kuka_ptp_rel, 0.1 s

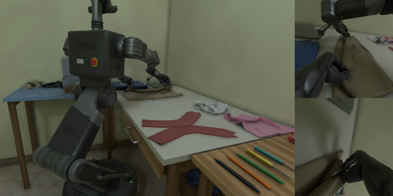R joints 83 -2 -116 30 -123 96 -133, 598 -239 854, -50 -64 -58, 84 -52 -14, 1, tips 15 36 125, 20 51 126, 5 52 125, -12 47 121, -27 49 109. L joints 66 45 -86 99 113 -32 7, 415 25 853, -46 -59 -67, -80 60 2, 2, tips 15 -36 125, 22 -52 126, 5 -53 126, -13 -48 123, -28 -49 109. Torso joints 281. Base. Camera -771 -694 1139, 87 41 -26, 43 -90 4

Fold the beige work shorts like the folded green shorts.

R: PTP_REL {A1 1.12, A2 1.80, A3 0.13, A4 3.75, A5 0.17, A6 1.10, A7 1.25}
R: GRIP(0.0)
L: PTP_REL {A1 1.39, A2 0.12, A3 -0.73, A4 1.37, A5 -1.31, A6 0.41, A7 2.50}
L: GRIP(0.0)
